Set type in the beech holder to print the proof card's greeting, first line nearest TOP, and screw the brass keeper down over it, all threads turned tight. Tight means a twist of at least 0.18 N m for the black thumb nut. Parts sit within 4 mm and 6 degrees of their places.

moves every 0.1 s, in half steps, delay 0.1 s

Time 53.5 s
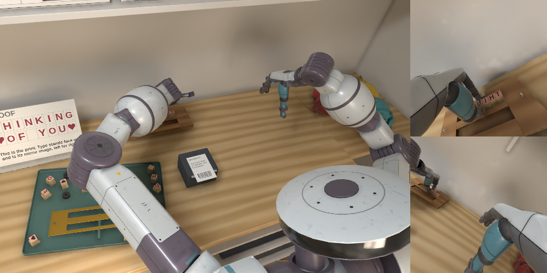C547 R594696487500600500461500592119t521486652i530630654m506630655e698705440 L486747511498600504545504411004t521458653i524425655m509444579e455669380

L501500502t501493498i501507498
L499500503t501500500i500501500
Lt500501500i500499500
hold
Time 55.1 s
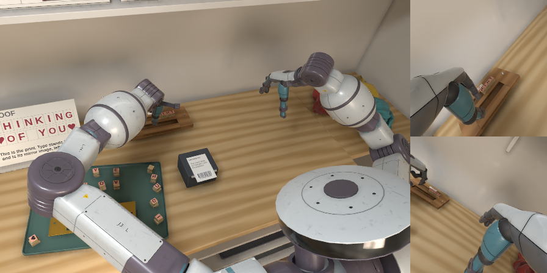C547 R594696487500600500461500592119t521486652i530630654m506630655e698705440 L484735488497600504493503400011t521464653i523420655m509446591e440665358

L489500392495576498500
L488502390495576498500
L487502388495578498500
L488502381495582498500
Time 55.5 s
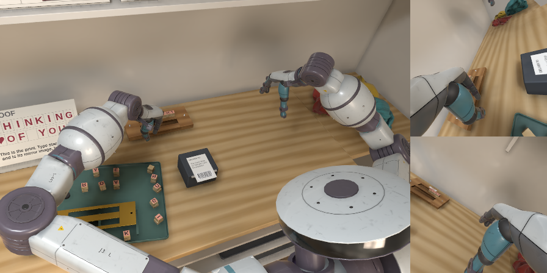C547 R594696487499600500461500592119t521486652i530630654m506630655e698705440 L481734465498600503442501418011t521464653i523420655m509446592e429673339

L486502373496588500500
L485502367496592500500e485530456
L486502364493594499500e489518465
L487500366491594500500e493508472
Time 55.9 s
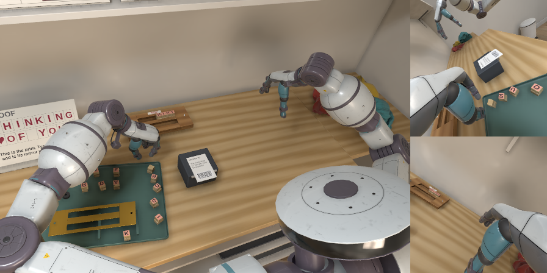C547 R594696487500600500461500592119t521486652i530630654m506630655e698705440 L479735439498600504405500468011t521464653i523420655m509446592e424682326

L487500366491594500500e495506476
L485500367494594501500e495500471
L484504365494594501500e495502471
L487502366492594502500e495504471
